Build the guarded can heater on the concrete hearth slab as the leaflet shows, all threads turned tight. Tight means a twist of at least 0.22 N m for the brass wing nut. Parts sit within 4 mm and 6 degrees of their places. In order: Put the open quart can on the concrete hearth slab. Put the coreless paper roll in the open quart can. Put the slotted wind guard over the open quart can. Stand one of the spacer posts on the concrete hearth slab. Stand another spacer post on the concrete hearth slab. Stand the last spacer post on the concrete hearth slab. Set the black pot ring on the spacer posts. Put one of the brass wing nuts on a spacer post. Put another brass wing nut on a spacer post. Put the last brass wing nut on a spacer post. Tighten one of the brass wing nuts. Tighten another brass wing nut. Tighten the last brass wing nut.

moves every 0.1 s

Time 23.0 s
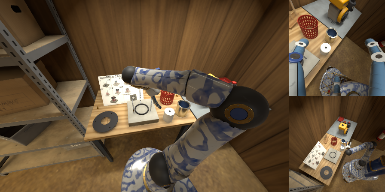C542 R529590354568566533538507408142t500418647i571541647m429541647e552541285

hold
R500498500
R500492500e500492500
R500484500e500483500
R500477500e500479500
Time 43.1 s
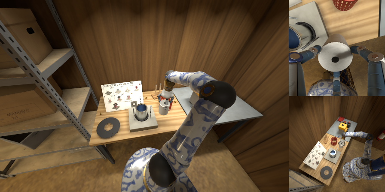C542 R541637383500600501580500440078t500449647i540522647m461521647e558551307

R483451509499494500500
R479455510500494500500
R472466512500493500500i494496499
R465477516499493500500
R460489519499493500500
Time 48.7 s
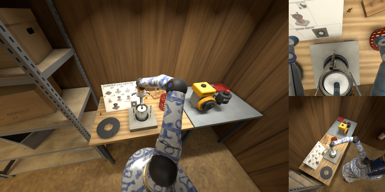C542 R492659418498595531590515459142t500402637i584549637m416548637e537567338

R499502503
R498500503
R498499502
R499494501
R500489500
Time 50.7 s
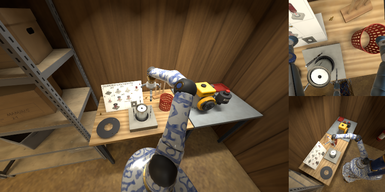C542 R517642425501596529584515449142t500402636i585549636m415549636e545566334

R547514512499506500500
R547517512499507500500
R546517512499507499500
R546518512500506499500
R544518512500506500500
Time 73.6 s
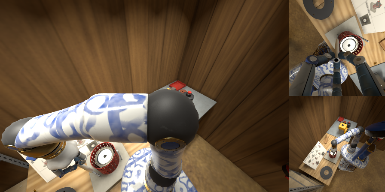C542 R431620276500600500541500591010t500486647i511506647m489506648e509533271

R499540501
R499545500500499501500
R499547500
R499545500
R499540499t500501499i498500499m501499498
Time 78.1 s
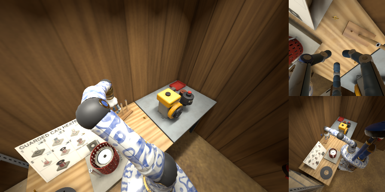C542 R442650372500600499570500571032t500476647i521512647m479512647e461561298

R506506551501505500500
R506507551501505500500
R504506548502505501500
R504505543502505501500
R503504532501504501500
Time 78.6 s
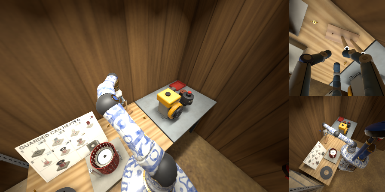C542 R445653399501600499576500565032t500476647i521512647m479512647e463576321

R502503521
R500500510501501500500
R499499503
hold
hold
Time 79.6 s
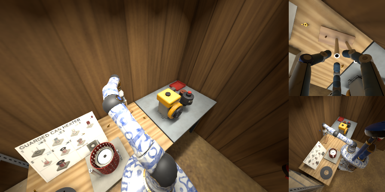C542 R445662405500600500578500563032t500476647i521512647m479512647e463583327

R500513500
R500507500
R500502500
hold
hold
Rt500509500i492496500m508496500
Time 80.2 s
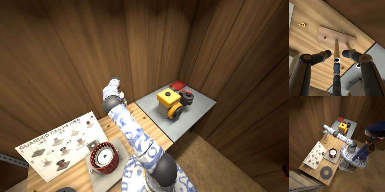C542 R445666405500600500578500563032t500476647i521512647m479512647e463585327

Rt500510500i493496501m507496501
Ri493496500m507496500
Rt500504500i494496499m506496499
Rm505497499
hold
Ri495497499m506497498
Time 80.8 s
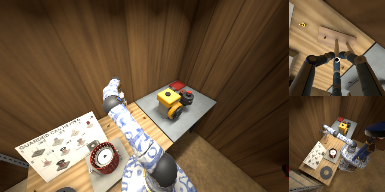C542 R445666405500600500578500563012t500485647i512507647m488507648e463585327

Rt500502499i493497498m508496497
Rt500503499i491496497m510495495
Rt500504498i489496495m511495494
Rt500505497i488496494m512495493
Rt500507497i488497494
R500498500
R500490500
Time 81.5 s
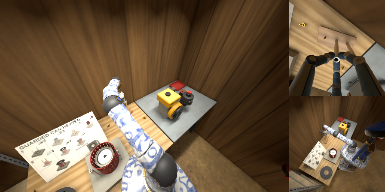C542 R445665405500600500578500563010t500486647i511506647m488506647e463585327

R500479500e502493497
R501466499e503489496
R501458495e504483493
R504462480500497500500e500471478
R508471463500495500500e498462463
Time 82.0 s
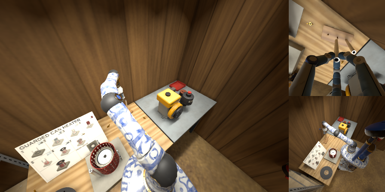C542 R446649401500600500577500564010t500486647i511507647m488506647e464576321

R509476454499494500500e500461457
R510476453499494500500
R509476453499494499500
R509476453499494499500
R509476453499494499500
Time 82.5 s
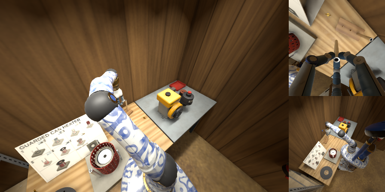C542 R451635376499600501569500572010t500486647i511507647m488506647e468554298

R510477454499494499500
R509476454499494499500
R509476454499494499500e534476466
R509476453499494499500
R509477454499494499500
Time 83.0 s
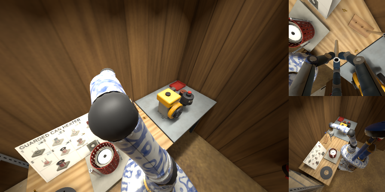C542 R455621351499600501560500580010t500486647i511507647m488506647e488538278

R509478457498494499500
R508481460498495499500
R508481460498495499500e584499536
R509479458499494499500e565507528
R509479454500494499500e550509516
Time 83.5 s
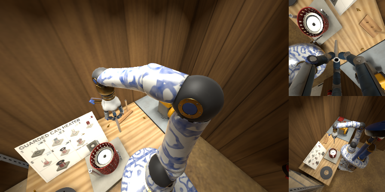C542 R460610327500600500551500586010t500486647i511507647m488506647e530535286

R509483451500494500500e538509510
R509489452499495500500e529508506
R509495454499495499500e521507504
R507499463499495499500e514506503
R504502477
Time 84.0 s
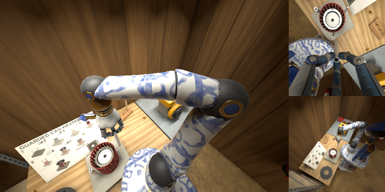C542 R465605303500600501542499591010t500486647i511507647m488506647e546539291

R501502488
R500501494499499500500
R500500497
hold
R500500499
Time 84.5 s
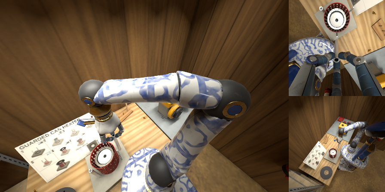C542 R465606300500600500540500592010t500486647i511507647m488506647e546540290

hold
hold
R499500501
R494504501
R490507501
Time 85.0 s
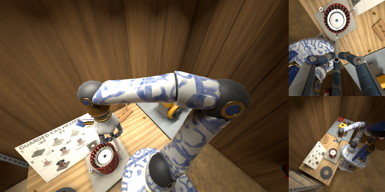C542 R463607300500600500540500591010t500486647i511507647m488506647e545539290

R489508501
R491507501
R495506500
R498506500
R500507500
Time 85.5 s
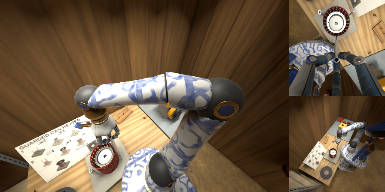C542 R460611300500600500540500591010t500486647i511507647m488506647e540537289

R500507500
R500504500
hold
hold
R501508499e500500503
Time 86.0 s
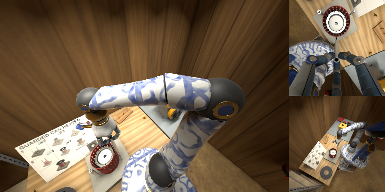C542 R460613300500600500540500591010t500486647i511507647m488506647e540537288

R501518498e498500503
R501527498e495499500
R501535498e490497497
R500541499e484495494
R500545500e477494492
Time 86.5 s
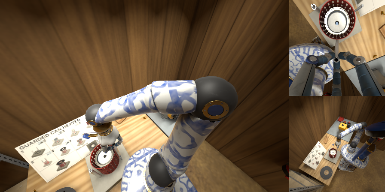C542 R460632299500600500541500591010t500486647i511507647m488506647e535536287

R500547500e471494490
R500545499500499501500e466495487
R499539499e465496485
R499531499
R500521498
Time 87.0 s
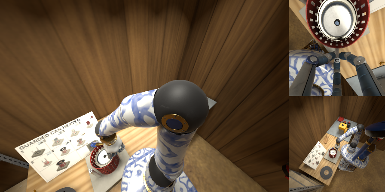C542 R461653299500600500540500592011t500487646i510508648m488507647e516533279

R500513499
Rt500498501i499497499m502498499
R499501499t500497501i499495498m504496499
Rt500497501i498493497m506494498
Rt500498500i496493495m508493496
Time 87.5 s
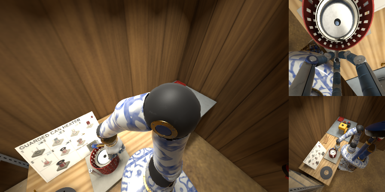C542 R461656299500600500540500592013t500485647i513505647m487507648e512533277

Rt500500499i496496497m507495497
Rt500501500i498500500m502499499
R499499499i500503501m499501500
R499498499t500499501i501503501m498501500
R499497499t500497500i501502500m498501499
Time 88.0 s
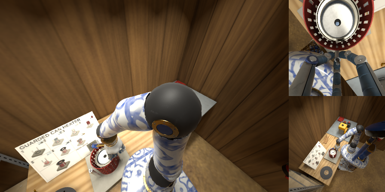C542 R460655299500600500540500592015t500485647i514507648m486508648e512533277

R500494500t500496500i502502500m498501500
R500490500t500494499i505503499m495503499
R500485500t500495499i506504499m495503499
R500481500i504503500
R501483501i502502500m498501499
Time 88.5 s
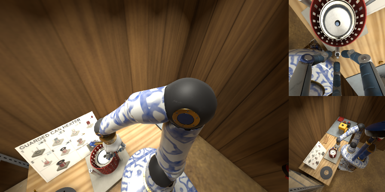C542 R460648299499600500540500592028t500478646i519510647m481511647e521533282

R501488501
R500494500
hold
hold
R500493503t500498500i501501500m499501500
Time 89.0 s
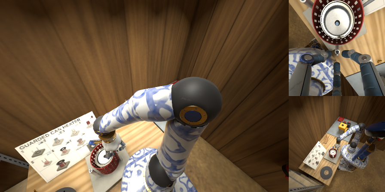C542 R461645299500600500540500592029t500478646i519511647m480511646e524534283

R500487509500501499500
R499490524e498501502
R498496539500501500500
R497500548500502500500
R498500551
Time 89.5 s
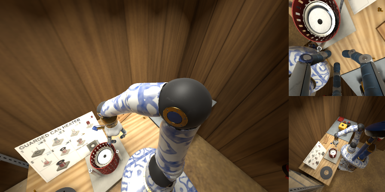C542 R459642317500600499542501591032t500476646i520512647m479512646e518533281

R497501553501502500500
R497502554
R497504554501501500500
R498506553501501500500
R497507552501502500500
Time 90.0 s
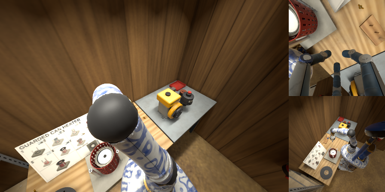C542 R458644346500600499545501589032t500476646i520512647m479512646e485540278

R497507552
R497508552501502500500
R497508552
R497507552501502501500
R498507552
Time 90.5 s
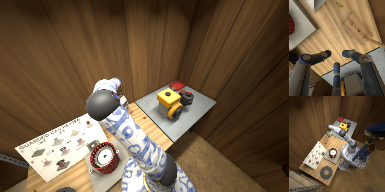C542 R457648375501600499548501588032t500476646i520512647m479512646e470553299

R498507552502501501500
R497507552502502501500
R496507552501502500500
R497508552501502500500
R497508549
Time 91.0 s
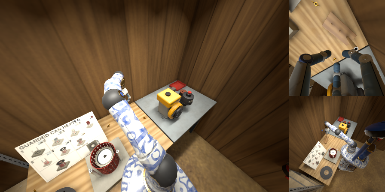C542 R455652403501600499550500586032t500476646i520512647m479512646e468572322

R497506545501502501500
R498504534
R499503523
R499501511
hold
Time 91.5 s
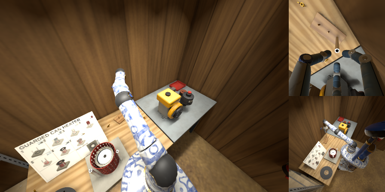C542 R455654417500600499551501586032t500476646i520512647m479512646e475587338

hold
R499499500
hold
R500501500
R500507500
R500513500
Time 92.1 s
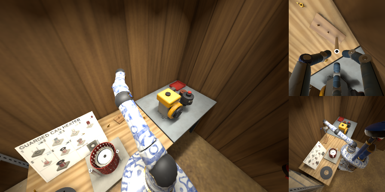C542 R454656417500600500552500586032t500476646i520512647m479512646e474587338

R500518501
R500520500
R500518500e494508499
R500513500
R500507500
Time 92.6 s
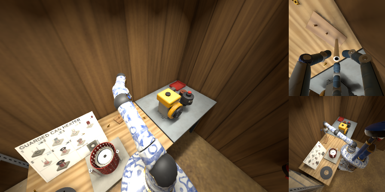C542 R455665417500600500552500586032t500476646i520512647m479512646e472591338

hold
hold
hold
Rt500511500i493496501m506496501
hold
Ri493496500m507496501
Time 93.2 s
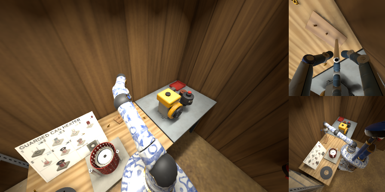C542 R454666417500600500552500586021t500484647i516510648m483510647e472591338

Rt500503500i494496499m507496499
hold
Ri496498499m505497499
Ri494498498m507497498
Ri492497497m509496497
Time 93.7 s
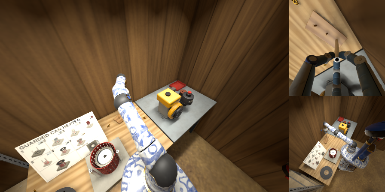C542 R454666417500600500552500586012t500486647i513506648m488507648e472591338

Rt500502499i490497495m511495495
Rt500503499i488497494m512495493
Ri487497493
Rt500505498i485497492m512497493
R500498500
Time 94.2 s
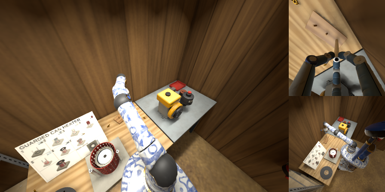C542 R454666417500600500552500586011t500486647i511506647m488506647e472591338

R500490500
R501479500
R501466499
R500458496
R496462480
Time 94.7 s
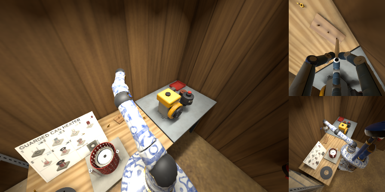C542 R454652416500600500552500586011t500486647i510507647m488506647e474586337

R492472463500499500500
R490476453500498500500
R490476452
R490476453499498499500
R489477453499498499500e496471458
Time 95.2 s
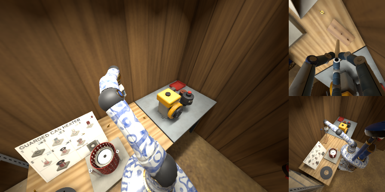C542 R449638393499600501549500587011t500486647i510507647m488506647e468564314

R490477454e499474459
R490477453499498500500e505475460
R490477453
R490477453499498499500
R490477454
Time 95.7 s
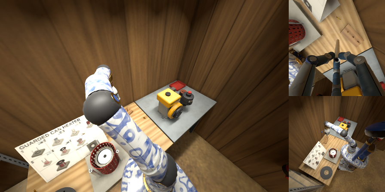C542 R443625368499600501546500589011t500486647i510507647m488506647e472549292

R490477454499499499500
R489476453499498500500
R489477454
R490477454499499499500
R490478454499498499500
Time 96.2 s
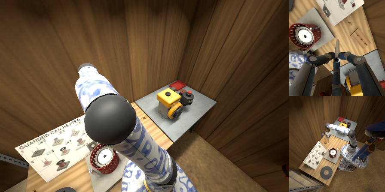C542 R438612343499600501544499590011t500486647i510507647m488506647e485539277

R489480453
R489483452499499500500
R489489453499498500500
R490496458
R493500470
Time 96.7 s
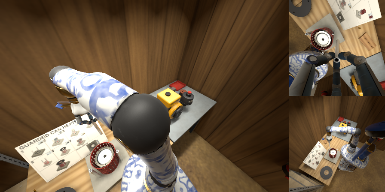C542 R432605318500600501541499591011t500486647i510507647m488506647e500535272

R496501483
R498501491
R499501495499499500500
hold
hold
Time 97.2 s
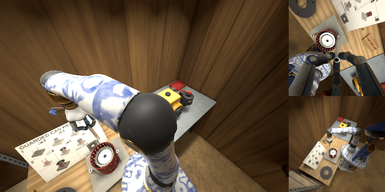C542 R431606312500600500540500592011t500486647i510507647m488506647e501534272

hold
R494504500e489502493
R489508499
R487510499
R491509500
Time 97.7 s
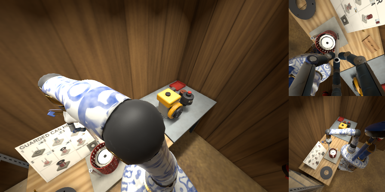C542 R427609312500600500540500592011t500486647i510507647m488506647e496536269

R495507500
R498506500
R500506500
R500507500
hold
